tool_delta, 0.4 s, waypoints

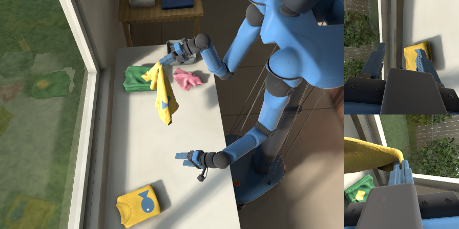R -100 1108 1072, -89 44 -14, -44 -90 -3, 3. L -17 1375 669, -80 53 29, 51 85 -13, 60. Base. Camera 1676, -4 83 56, 100 5 0

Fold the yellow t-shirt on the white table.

R447465496510483513497 L480516498484492493496 B500500500
